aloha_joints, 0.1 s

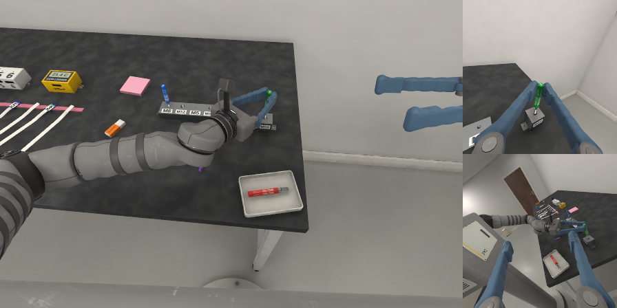R joints 14 38 23 119 -96 115 -57, 387 -248 295, 9 98 -19, 92 -15 -35, 124. L joints 51 31 -80 116 -3 -49 -94, 571 -75 127, 76 -63 -17, -64 -77 0, 11. Camera 91 2 565, 56 2 -83, 3 -100 0
[0.889, 0.548, -1.388, 2.019, -0.045, -0.858, -1.639, 0.09, 0.246, 0.663, 0.410, 2.073, -1.672, 2.016, -0.990, 1.00]

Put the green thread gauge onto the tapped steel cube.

[0.877, 0.546, -1.389, 2.008, -0.067, -0.846, -1.635, 0.00, 0.246, 0.663, 0.410, 2.073, -1.672, 2.016, -0.990, 1.00]
